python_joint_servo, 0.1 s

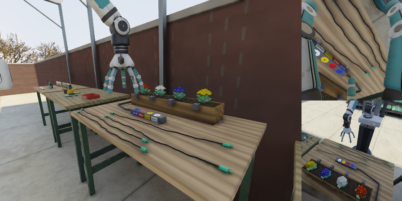R joints 13 24 114 0 41 -103, 525 -108 1033, 0 0 -100, 0 100 0, 158, tips 0 -90 147, 85 -28 147, 53 73 147, -53 73 147, -85 -28 147. Torso joints 791. Base. Camera 159 -647 1119, 69 69 -22, 70 -71 -3
arm.servo_j([0.229, 0.425, 1.998, -0.001, 0.719, -1.800])
arm.gripper.move(0.158)
arm.move_thumb(0.000, -0.090, 0.147)
arm.move_index(0.085, -0.028, 0.147)
arm.move_middle(0.053, 0.073, 0.147)
arm.move_ring(-0.053, 0.073, 0.147)
arm.move_little(-0.085, -0.028, 0.147)
torso.move(0.791)
base.move(0.000, 0.000, 0.000)

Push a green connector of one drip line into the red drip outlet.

base.move(0.044, -0.001, -0.004)
